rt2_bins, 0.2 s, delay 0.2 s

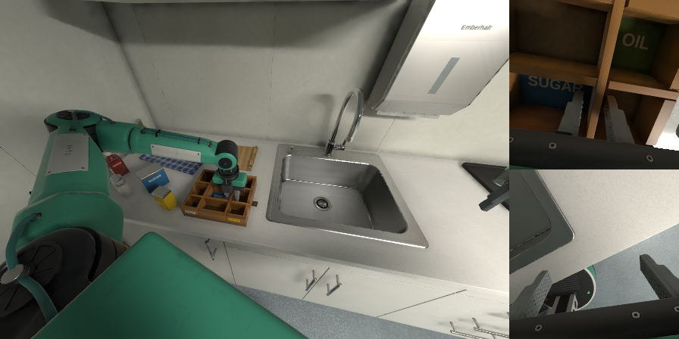R 612 -388 217, 0 0 -100, 0 -100 0, 110. L 447 317 32, 0 0 -100, 31 -95 0, 26. Base. Camera 128 41 557, 64 36 -68, 49 -87 0

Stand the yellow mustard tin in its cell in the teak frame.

0 128 128 128 128 128 128 0 128 128 133 128 128 128 194 128 128 128
